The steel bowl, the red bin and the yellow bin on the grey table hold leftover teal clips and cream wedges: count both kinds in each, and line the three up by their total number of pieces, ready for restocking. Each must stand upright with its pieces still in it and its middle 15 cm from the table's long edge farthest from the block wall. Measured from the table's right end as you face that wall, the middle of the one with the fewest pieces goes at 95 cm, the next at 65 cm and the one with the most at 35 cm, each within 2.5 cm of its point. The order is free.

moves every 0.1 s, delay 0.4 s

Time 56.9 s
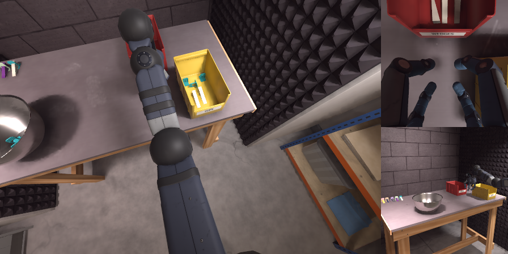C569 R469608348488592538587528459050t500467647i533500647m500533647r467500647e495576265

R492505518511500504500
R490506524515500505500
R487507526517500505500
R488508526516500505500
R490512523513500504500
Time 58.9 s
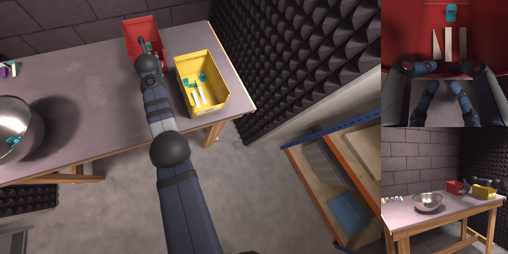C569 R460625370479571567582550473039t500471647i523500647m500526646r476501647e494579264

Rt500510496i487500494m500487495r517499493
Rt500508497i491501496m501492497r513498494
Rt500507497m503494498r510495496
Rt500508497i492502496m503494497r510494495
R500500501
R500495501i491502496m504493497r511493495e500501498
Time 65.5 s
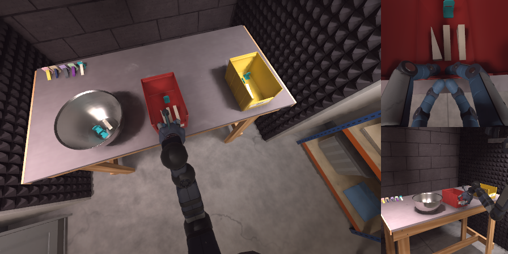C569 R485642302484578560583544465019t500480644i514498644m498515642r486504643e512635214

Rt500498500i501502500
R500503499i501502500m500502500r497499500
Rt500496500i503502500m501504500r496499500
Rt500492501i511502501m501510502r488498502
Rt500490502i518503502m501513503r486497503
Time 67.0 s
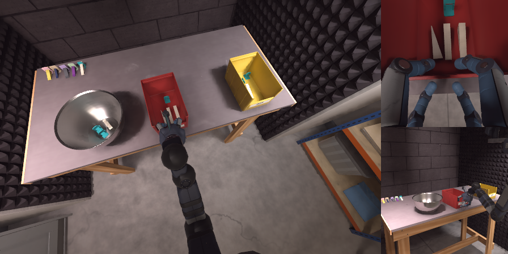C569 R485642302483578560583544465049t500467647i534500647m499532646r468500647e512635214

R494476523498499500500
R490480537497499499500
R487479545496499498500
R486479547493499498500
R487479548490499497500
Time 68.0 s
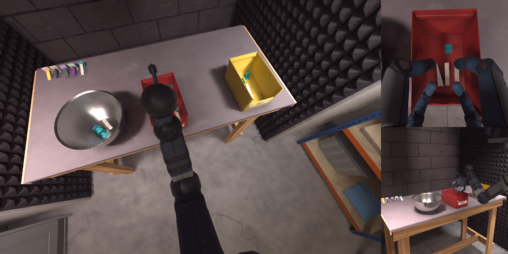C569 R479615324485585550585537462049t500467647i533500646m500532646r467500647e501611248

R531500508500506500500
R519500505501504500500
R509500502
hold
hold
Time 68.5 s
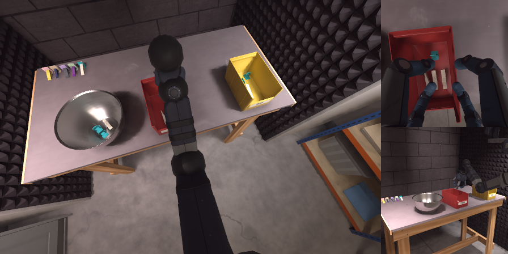C569 R489611336492591541582530451049t500467647i533500646m500532646r467500647e505596259

hold
B500498500
B500492500
B500481500
B500470500
B500460500
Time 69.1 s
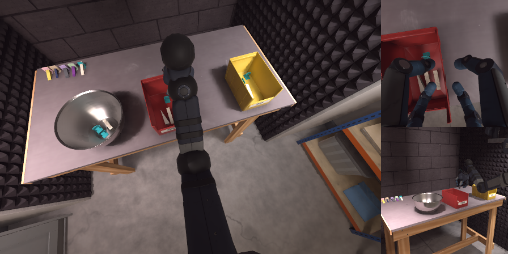C569 R495611337493590542580530448049t500467647i533500646m500532646r467500647e508597260

B500452500
B500445501
B501440501
B501436500
B500433500
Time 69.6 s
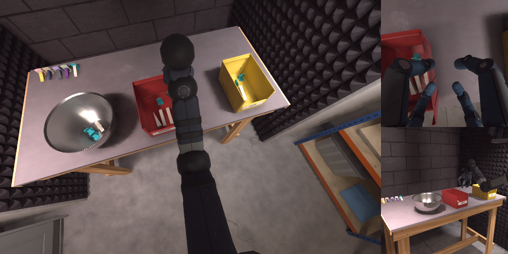C569 R495611337493590542580530448049t500467647i533500646m500532646r467500647e510597260

B500432500
B501434500
B501437500
B500441501
B500447501
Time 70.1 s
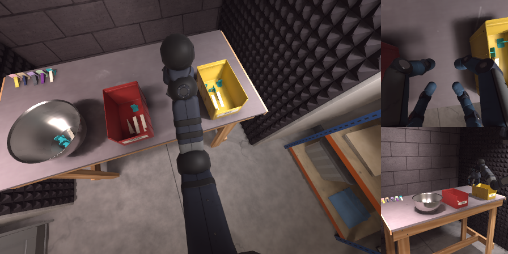C569 R495611337493590542580530448049t500467647i533500646m500532646r467500647e508597260

B500454500
B500463500
B500473500
B500483500
hold
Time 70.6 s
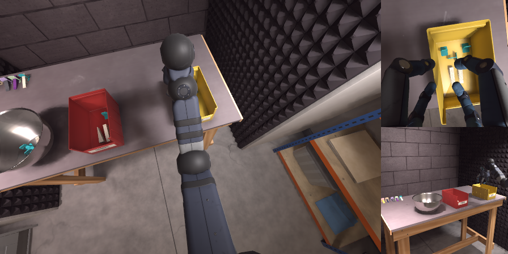C569 R495611337493590542580530448049t500467647i533500646m500532646r467500647e508597260

hold
hold
R502504491503499501500 B500499500
R505509480507498502500
R507516468510496502500
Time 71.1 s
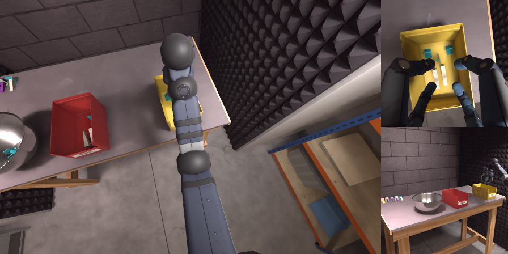C569 R495611337493590542580530448049t500467647i533500646m500532646r467500647e508597260

R508519460511495502500
R509521455509494502500
R509521455507494502500
R509521458505495501500
R508521463502495500500
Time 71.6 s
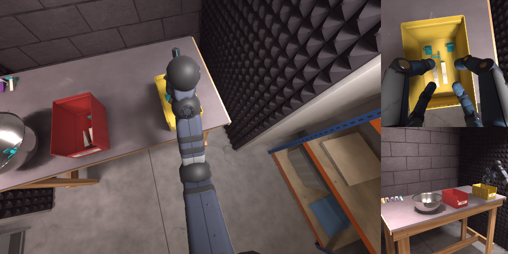C569 R496614330489586550581537454049t500467647i533500646m500532646r467500647e509608252

R505522478
R501524492498498499500
R499526501497499499500
R498527505497500499500
R498526505497500499500
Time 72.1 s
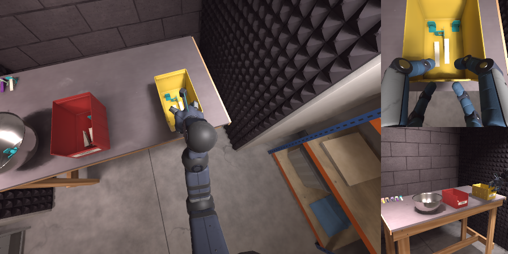C569 R501625307482578559584544468049t500467647i533500646m500532646r467500647e514628229

R499524503t500502500i499500500m500499500r502500500
R499520502t500506500i495500500m500496500r505500500
R500516501
R500509501t500506500i495500500m500496500r505500500
Rt500506500i495500500m500495500r505500500
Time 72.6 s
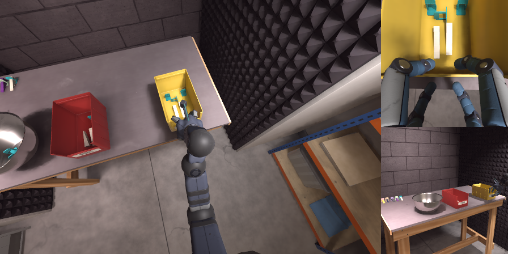C569 R500639306482581555585541467049t500467647i533500646m500532646r467500647e514632222

Rt500505500i495500500r505500500
Rt500506500i495500500m500495500r505500500
Rt500501500i495500500m500495500r505500500
Ri495500500m500495500r505500500
Ri495500500m500495500r505500500
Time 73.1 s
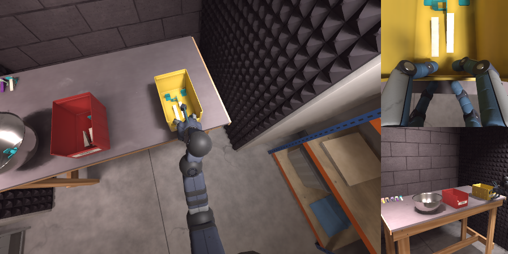C569 R500646307482582555585541467036t500475647i528500647m500528646r473500647e514633219

Ri495500500m500495500r505500500
Ri495500500m500495500r500500499
Ri495500500m501500500
Ri495500500
Rt500505498i494500497m501493497r507500498
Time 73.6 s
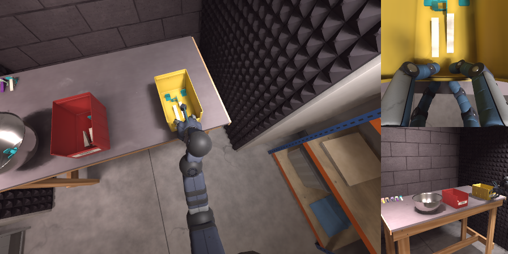C569 R500646307482582555585541467027t500478647i521500647m500521647r479500647e514633219

Rt500509496i490500494m501487494r513500495
Rt500510496i489500493m501485493r514500494
Rt500507497i491501495m502487494r512498495
Rm504490495r509496496
Rm505492497r508495497
R500496500i492502496r508494497
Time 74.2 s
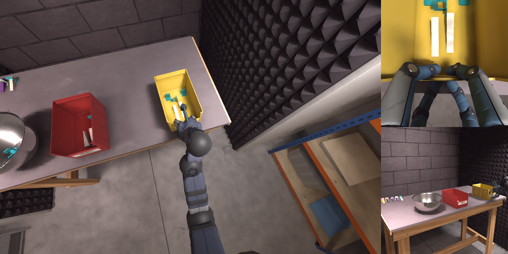C569 R500646307482582555585541467021t500480646i514500645m498518646r483501646e514633219

R500490500
R500483501t500505498i491502496m506492496r509493496
R500480501t500506497i489503494m507490494r510493494
R500483500t500507496i487503493m507489493r512493493
R499490500t500508497m507488494r513493493
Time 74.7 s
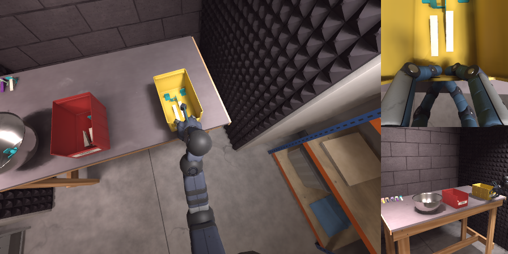C569 R500645307482582554585540467014t500483645i513499645m497513645r486503645e514633220

Rt500507497i486503492m506489494
Rm506490495r511493494
R500499500502500501500
Ri485504492r511492494
hold
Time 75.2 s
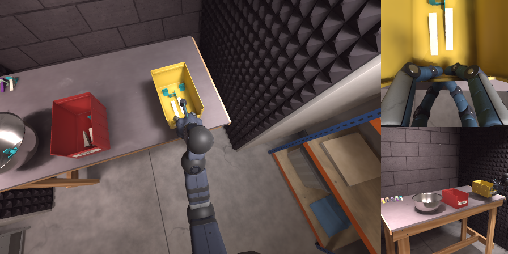C569 R500638307482582554585540467011t500485644i513499645m498512644r488502644e514631224

R494499498
R484499495502501500500i485505491m507490495r511491494
R471499491
R459499487502501501500
R451499485
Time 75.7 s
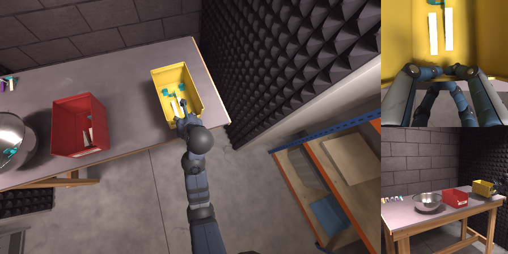C569 R500638307482582554585541467011t500485644i512499645m498512644r488502644e514631224

R448499484m508491495r511490494
R456503486501501501500
R472511492i486506492m509491495
R487516496
R496515498
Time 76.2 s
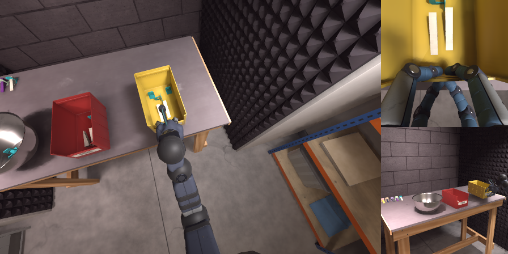C569 R481638301483582555585541466011t500485644i512499645m498511644r488502644e509632220

R499511500500499501500t500503499i492503496m503495498r506497497
R500506501t500501500i499500500m500499500r501499500
R500502501t500499500i501500500m500501500r499500500
hold
Rt500500499i500501499m501501500r499499500
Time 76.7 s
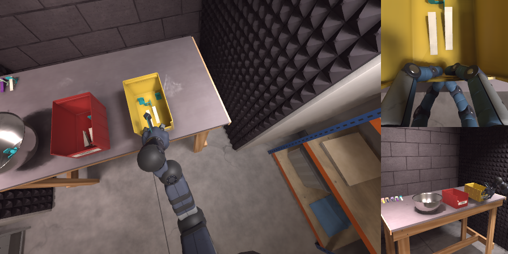C569 R470645297484582555584541465010t500485644i513499645m498511644r488502644e507633217

Rt500500499i500502499m501501500r499498500
Rt500497499i504502499m502504500r496498500
Rt500490501i513503501m503514501r487497502
Rt500483501i520504501m503520501r480496502
Rt500485502i518503501m501517502
Rt500493501i509501501m500509501r491499501
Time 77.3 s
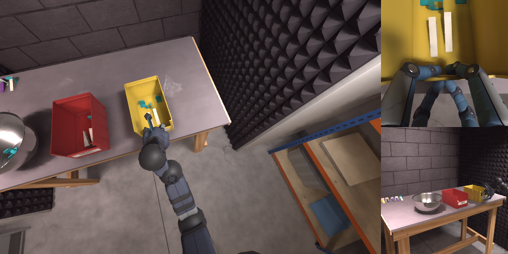C569 R470646298483582555584541465016t500482645i515497645m497514644r486503644e507633217

R500498500t500500501m500503501
R500492499i499499501
R500485499
R501478498501500500500
R502471496502500500500
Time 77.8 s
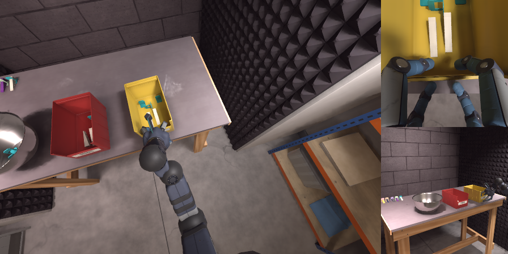C569 R470646297483582555584541465050t500466646i533501646m500532646r468500646e507633216

R502468494503500501500
R501467495504501501500
R498471504503500500500
R492475518501498500500
R487477530499497500500
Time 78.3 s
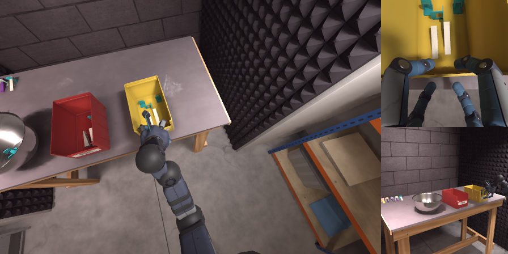C569 R470638297483581556584542466050t500467647i533500647m500533646r467500646e505632219

R485476537498496499500
R484476540497496498500
R484475540495496498500
R484476539492496497500
R485477538489496496500
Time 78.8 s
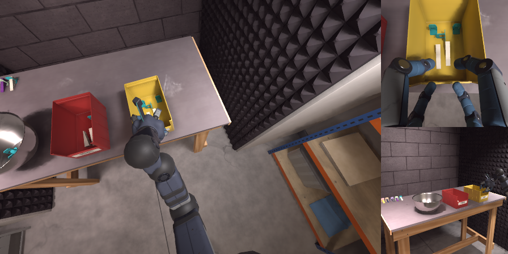C569 R468621302481578559584544469050t500467647i533500647m500533646r467500646e500625230

R487480531489496496500
R491485522492497497500
R495492512496499498500
hold
hold
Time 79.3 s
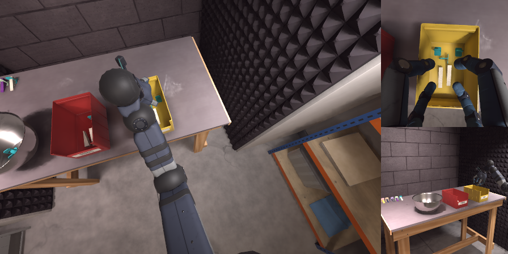C569 R459609323481587546589535471050t500467647i533500647m500533646r467500646e491602251

hold
hold
hold
R500501501
hold
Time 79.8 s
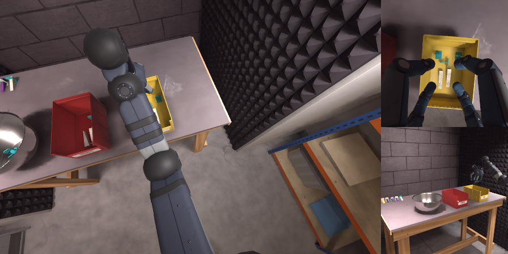C569 R456604329483591539591530470050t500467647i533500647m500533646r467500646e488590257

hold
hold
hold
hold
hold
hold
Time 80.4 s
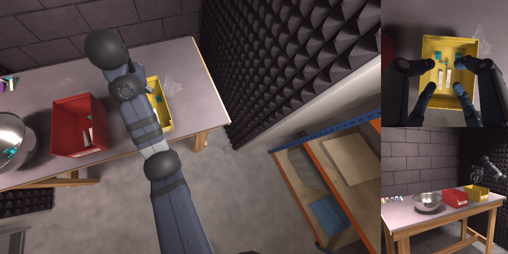C569 R456605329483590539591530470050t500467647i533500647m500533646r467500646e488590257

hold
hold
hold
hold
hold
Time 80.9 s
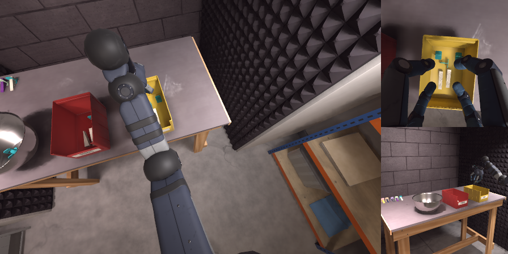C569 R456605329483590539591530470050t500467647i533500647m500533646r467500646e488590257

done
